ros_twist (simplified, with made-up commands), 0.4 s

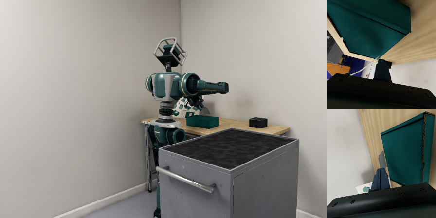R 435 10 196, 78 9 -62, -62 -8 -78, 0. L 507 98 147, 21 -71 -67, 96 28 0, 0. Base. Camera -1395 -1621 533, 63 76 -14, 76 -64 -3

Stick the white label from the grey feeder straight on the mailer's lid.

right_twist: {linear: {x: -0.002, y: -0.003, z: -0.037}, angular: {x: 0.01, y: -0.02, z: -0.02}}
right_gripper: {position: 0.000}
left_twist: {linear: {x: 0.000, y: 0.000, z: 0.000}, angular: {x: 0.00, y: 0.00, z: 0.00}}
left_gripper: {position: 0.000}
cmd_vel: {linear: {x: 0.000, y: 0.000}, angular: {z: 0.000}}
